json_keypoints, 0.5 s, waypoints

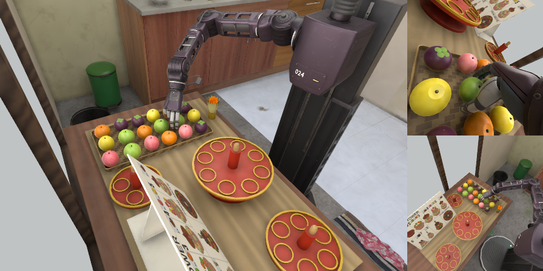R 458 -287 45, 0 0 -100, 76 64 0, 63, tips 13 1 105, 20 77 105, 5 77 105, -8 34 55, -18 32 50. Base. Camera 903 325 659, -51 -53 -67, -75 66 6
{"arm": {"points": [458.4, -286.4, 165.2, 426.2, -313.4, 45.4, 489.6, -260.0, 45.0], "thumb": [12.7, 1.5, 104.8], "index": [19.8, 76.7, 105.1], "middle": [5.2, 77.2, 105.1], "ring": [-8.4, 33.8, 55.4], "little": [-18.3, 32.5, 50.1]}, "base": [0.0, 0.0, 0.000]}

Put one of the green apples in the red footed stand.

{"arm": {"points": [458.0, -286.7, 164.8, 429.8, -310.7, 44.9, 485.6, -263.7, 44.6], "thumb": [12.7, 5.5, 104.8], "index": [19.7, 69.7, 105.1], "middle": [5.2, 72.2, 105.1], "ring": [-8.5, 34.1, 55.7], "little": [-18.1, 32.5, 50.3]}}
